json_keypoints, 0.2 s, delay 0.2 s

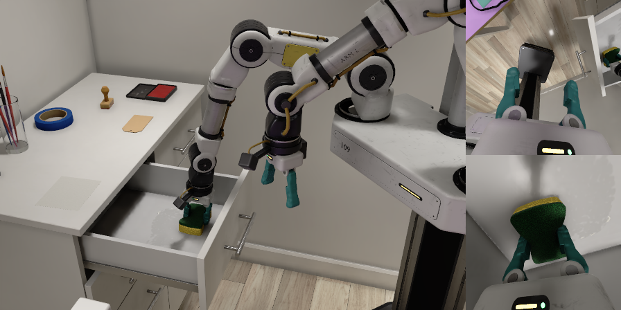R 416 -379 710, 9 -9 -99, 71 -70 12, 38. L 403 -7 1020, 0 0 -100, 0 -100 0, 72. Camera 854 657 1574, -40 -76 -51, -88 47 -1
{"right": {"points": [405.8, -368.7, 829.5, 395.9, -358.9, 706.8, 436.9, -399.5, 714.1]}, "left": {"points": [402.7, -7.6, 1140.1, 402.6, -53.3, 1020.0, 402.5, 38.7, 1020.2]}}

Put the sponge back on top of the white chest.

{"right": {"points": [391.4, -354.0, 831.3, 381.5, -344.6, 708.9, 420.9, -383.6, 715.4]}, "left": {"points": [402.6, -7.5, 1140.1, 402.5, -53.4, 1020.1, 402.5, 38.6, 1020.2]}}
